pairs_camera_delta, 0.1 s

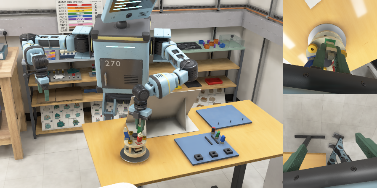R -567 5 1851, -4 89 45, -55 -39 74, 110. L -7 179 1695, -2 89 45, 85 25 -46, 19. Base. Camera 1074, 2 -89 -45

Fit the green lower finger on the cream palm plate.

L: position x=+0 y=+4 z=+2 grip=-9
